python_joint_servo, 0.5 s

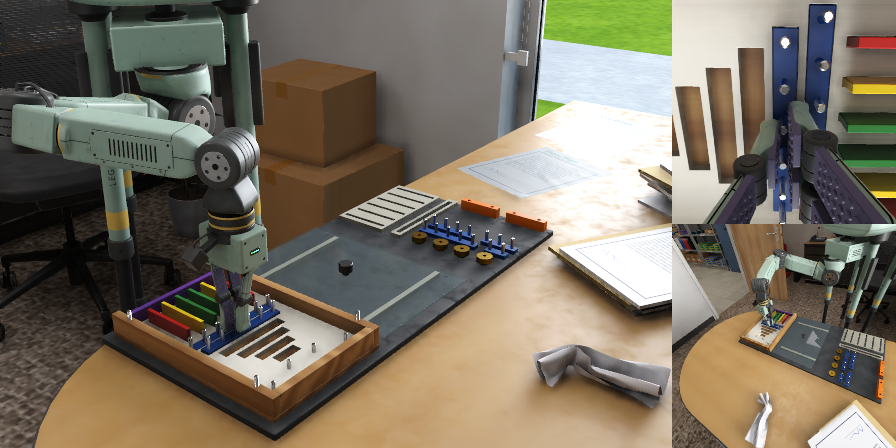R joints 47 105 -89 106 -75 87 110, 705 59 54, 0 0 -100, -78 -63 0, 4. Torso joints 531. Base. Camera 1732 -3 668, -89 18 -42, 21 98 -1
arm.servo_j([0.819, 1.835, -1.547, 1.848, -1.312, 1.526, 1.920])
arm.gripper.move(0.004)
torso.move(0.531)
base.move(0.000, 0.000, 0.000)

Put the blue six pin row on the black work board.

arm.servo_j([0.824, 1.895, -1.472, 1.808, -1.235, 1.586, 1.906])
arm.gripper.move(0.000)
